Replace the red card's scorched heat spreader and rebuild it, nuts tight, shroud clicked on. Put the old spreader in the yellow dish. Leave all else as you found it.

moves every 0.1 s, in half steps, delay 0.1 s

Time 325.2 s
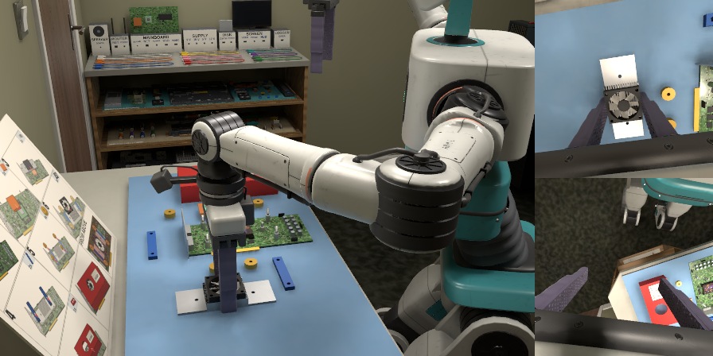C524 R531569558500600500474500403128e581515612 L484631427500600500478500598055e538563375

hold
hold
hold
L500496500
L500490500
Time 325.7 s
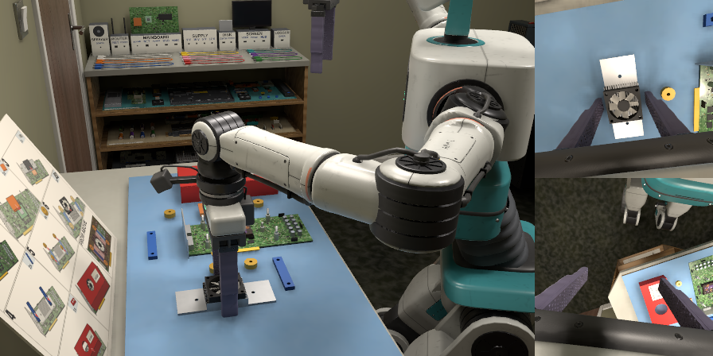C524 R531569558500600500474500403128e581515612 L484631427500600500478500598075e538562375

L500480500
L500470500
L500462500
L500456500
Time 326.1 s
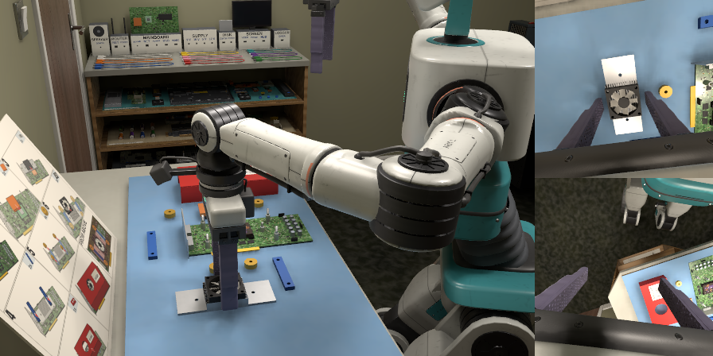C524 R531569558500600500474500403128e581515612 L484626427500600500478500598075e539562375

L501458508500500500487
L502468523
L502480544e473476519
L504492567
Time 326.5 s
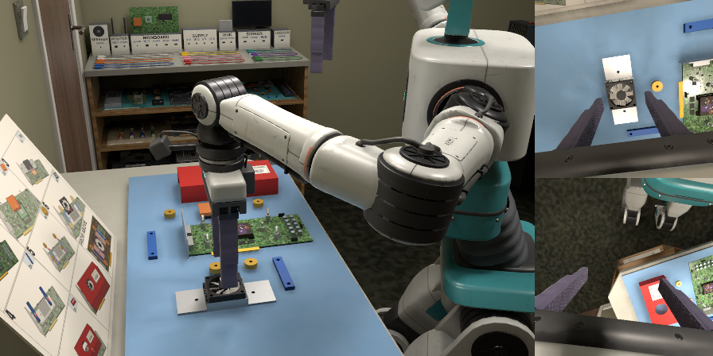C524 R531569558500600500474500403128e581515612 L484618431500600500478500597075e535558378

L504498584
L508502593
L507500598
L508500600e446470559
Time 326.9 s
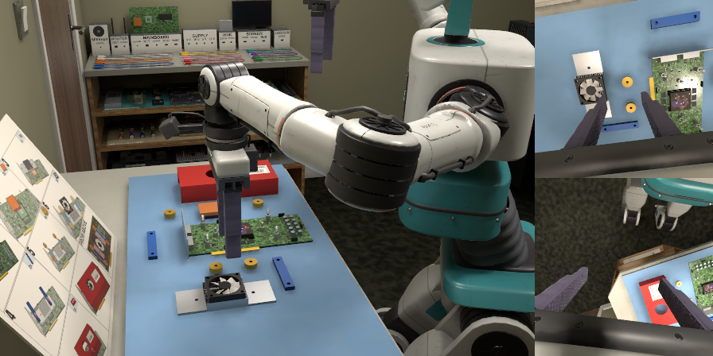C524 R531569558500600500474500403128e581515612 L486617450500600499478500597062e523553388

L507500596
L506498588
L504506573
L503516552
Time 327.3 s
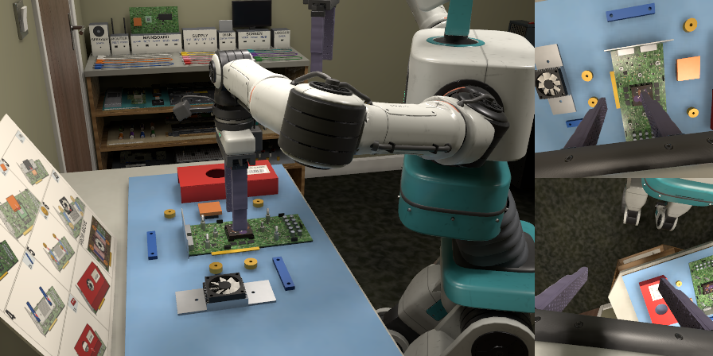C524 R531569558500600500474500403128e581515612 L487617470500600499478501597062e513548401

L502518529
L500508511
hold
L500500500
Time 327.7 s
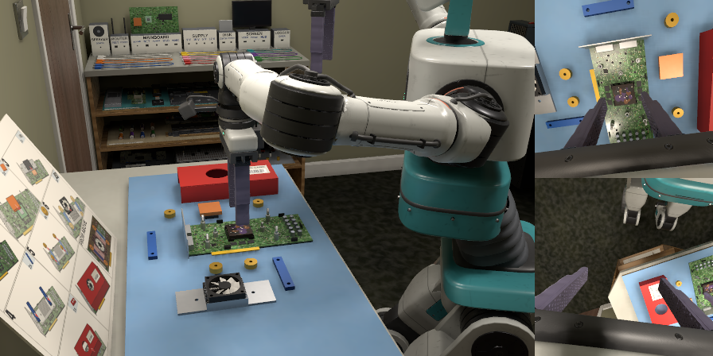C524 R531569558500600500474500403128e581515612 L487620475500600500478500597062e511549404

hold
L500512500
L500530500
L500540500
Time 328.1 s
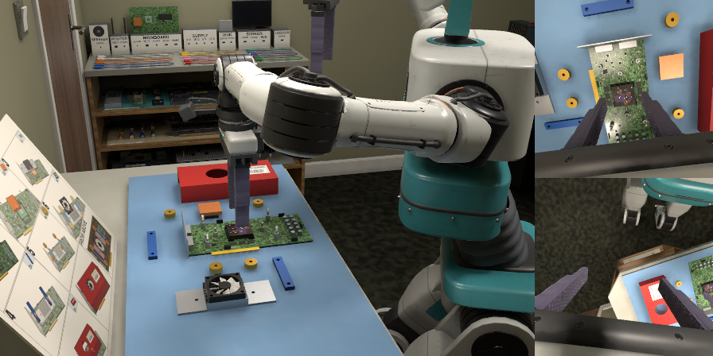C524 R531569558500600500474500403128e581515612 L487623475500600500478500597062e510550404

L500534500
L500524500
L500516500
L500510500500500500469
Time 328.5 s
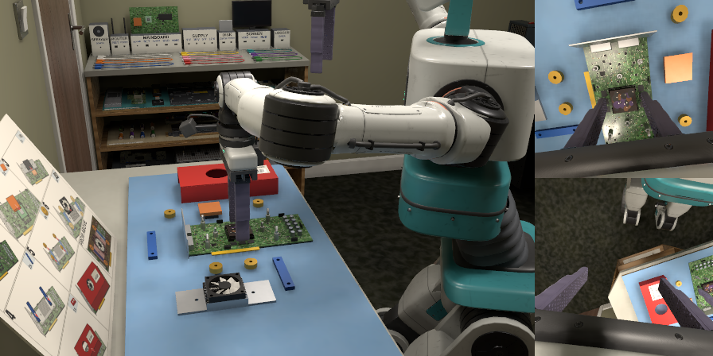C524 R531569558500600500474500403128e581515612 L487629476500600500478500597062e510552404

hold
hold
L500500500
hold
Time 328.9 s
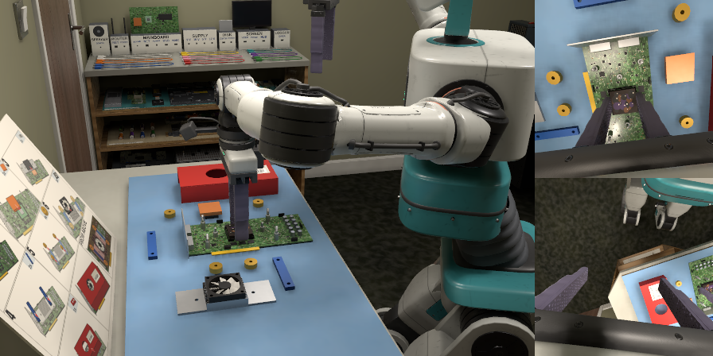C524 R531569558500600500474500403128e581515612 L487629476500600500478500597043e510553404

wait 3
L500496500
L500490500
L500480500
L500472500e504482500
L500460500
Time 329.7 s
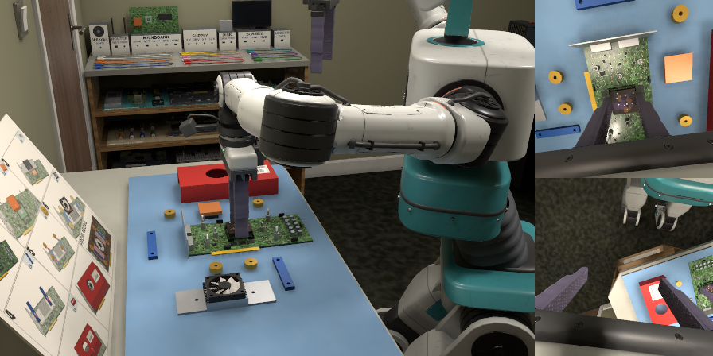C524 R531569558500600500474500403128e581515612 L487627475500600500478500597043e510551404

L499454498
L499460485
L498470467
L497484441
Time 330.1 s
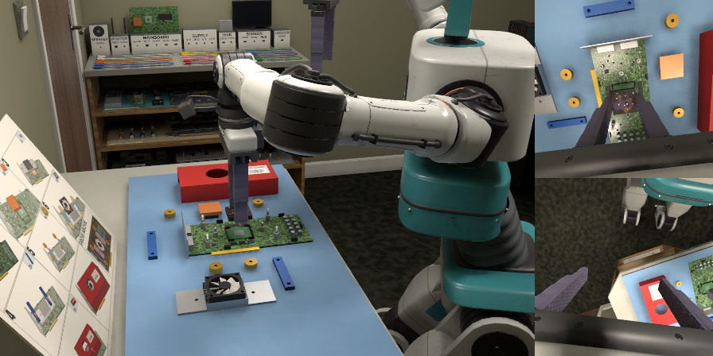C524 R531569558500600500474500403128e581515612 L487618473500600500478500598043e513548401

L498496422
L497500407
L496500399
L497500396
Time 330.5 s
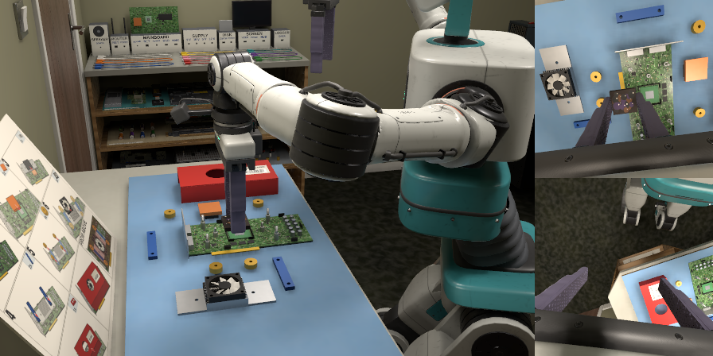C524 R531569558500600500474500403128e581515612 L486617455500600501478499598043e524553387

L497498396
L496498399
L496500399
L495500397
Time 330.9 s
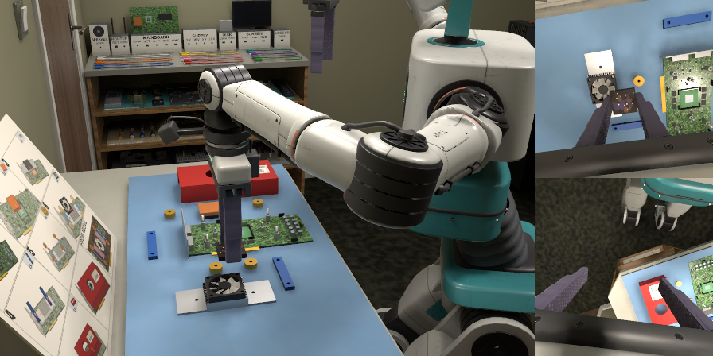C524 R531569558500600500474500403128e581515612 L486617432500600501478499598043e538560376

L495500397
L496500399
L495498397
L497498396
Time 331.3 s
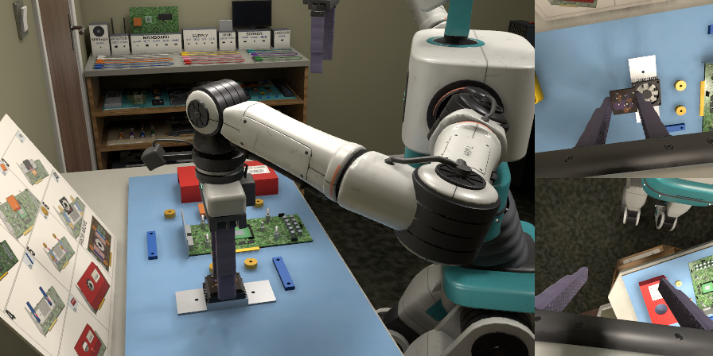C524 R531569558500600500474500403128e581515612 L485617410500600501478499598043e549565371

L498500398
L496500399
L493498398
L495498397
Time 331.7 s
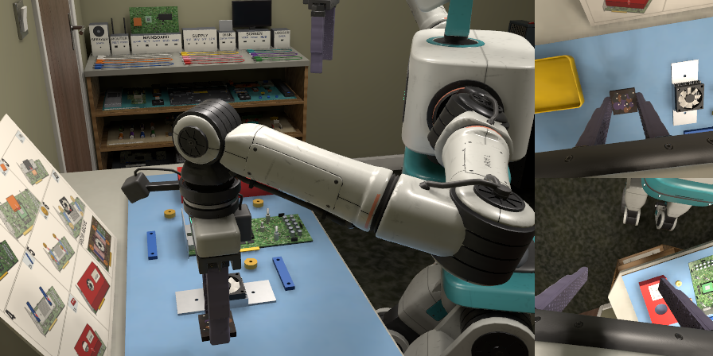C524 R531569558500600500474500403128e581515612 L484617387500600501478499598043e555568369

L496500399
L496500399
L494498400
L495498403
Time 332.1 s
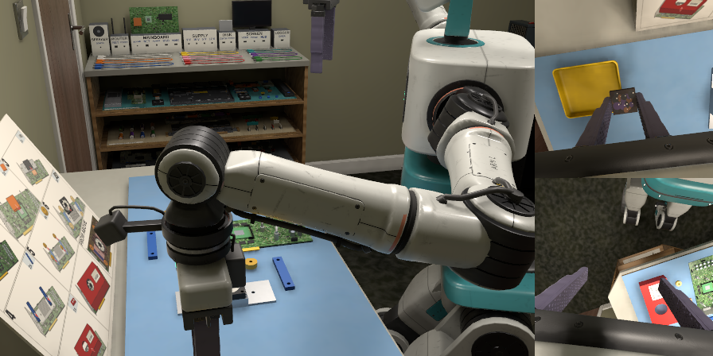C524 R531569558500600500474500403128e581515612 L484617364500600501478499598043e556568369

L495500414
L495510436
L495518459
L497512480
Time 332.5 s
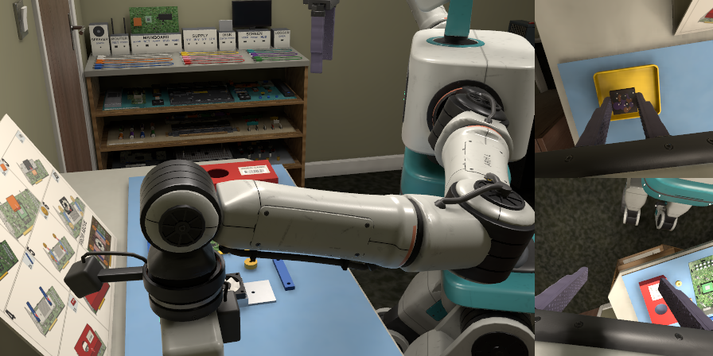C524 R531569558500600500474500403128e581515612 L483619347500600501478499597043e553567369

hold
hold
hold
L498502511
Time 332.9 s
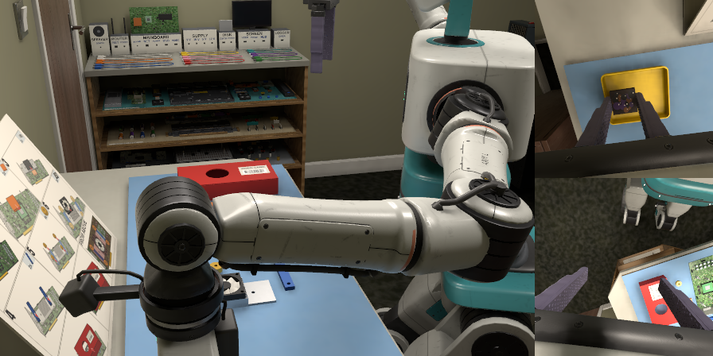C524 R531569558500600500474500403128e581515612 L483619346500600500478500598043e553567369

L498504524
L501504530
L504506526
L501522515
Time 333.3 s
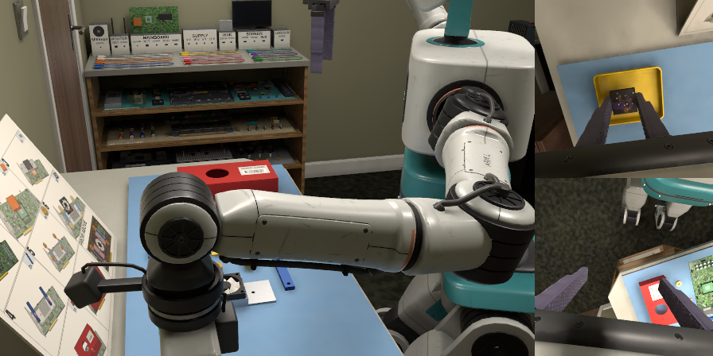C524 R531569558500600500474500403128e581515612 L483620350500600500478500598043e555567369

L500536504
L500536500
L500528500
L501520502
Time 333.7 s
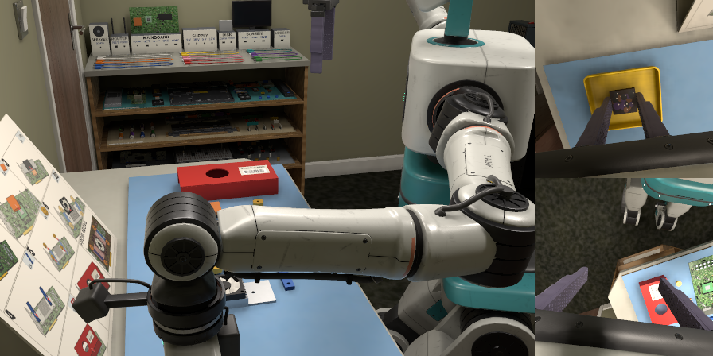C524 R531569558500600500474500403128e581515612 L483628352500600500478500598043e556568369

L500512500
L500506500
hold
hold
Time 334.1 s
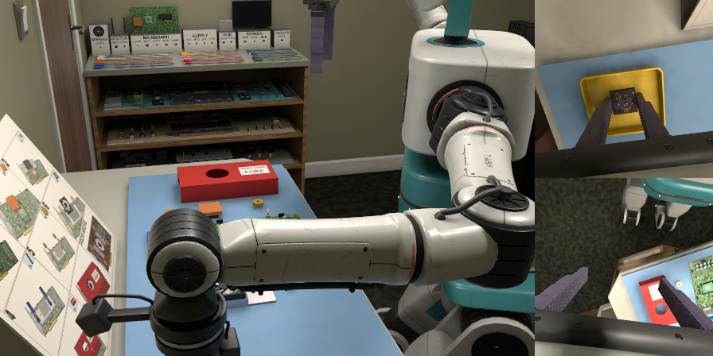C524 R531569558500600500474500403128e581515612 L483630352500600500478500597043e556568368

L500500500500500500519
hold
hold
hold
hold
